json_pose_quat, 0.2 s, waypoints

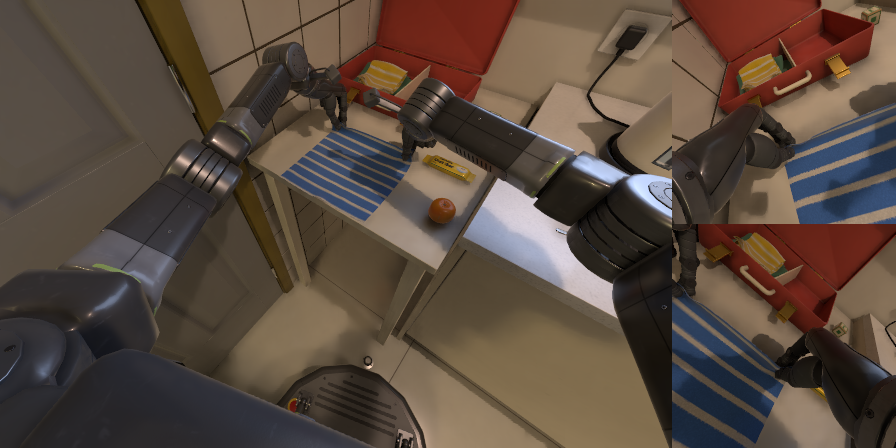R 650 42 868, 5 10 -99, 99 -15 3, 0, tips 14 41 126, 23 49 125, 7 50 125, -10 43 56, -22 41 51. L 721 235 867, -2 -21 -98, -97 26 -4, 0, tips 15 -36 125, 25 -49 125, 8 -49 126, -10 -43 56, -22 -42 51. Base. Head 19 50. Camera 109 26 1319, 53 20 -82, 32 -95 -3
{"right": {"position": [0.650, 0.042, 0.868], "rotation": [0.022, -0.756, -0.652, -0.049], "gripper": 0.000, "thumb": [0.014, 0.041, 0.126], "index": [0.023, 0.049, 0.125], "middle": [0.007, 0.050, 0.125], "ring": [-0.010, 0.043, 0.056], "little": [-0.022, 0.041, 0.051]}, "left": {"position": [0.721, 0.235, 0.867], "rotation": [0.073, 0.605, -0.789, 0.078], "gripper": 0.000, "thumb": [0.015, -0.036, 0.125], "index": [0.025, -0.049, 0.125], "middle": [0.008, -0.049, 0.126], "ring": [-0.010, -0.043, 0.056], "little": [-0.022, -0.042, 0.051]}, "base": [0.000, 0.000, 0.000], "head": [0.327, 0.878]}

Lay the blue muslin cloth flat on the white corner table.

{"right": {"position": [0.657, 0.043, 0.867], "rotation": [0.021, -0.756, -0.652, -0.050], "gripper": 0.001, "thumb": [0.017, 0.062, 0.118], "index": [0.020, 0.039, 0.122], "middle": [0.006, 0.042, 0.121], "ring": [-0.010, 0.043, 0.055], "little": [-0.021, 0.041, 0.051]}, "left": {"position": [0.732, 0.235, 0.865], "rotation": [0.073, 0.605, -0.789, 0.074], "thumb": [0.017, -0.058, 0.117], "index": [0.021, -0.040, 0.122], "middle": [0.005, -0.038, 0.121], "little": [-0.021, -0.041, 0.052]}, "head": [0.327, 0.876]}
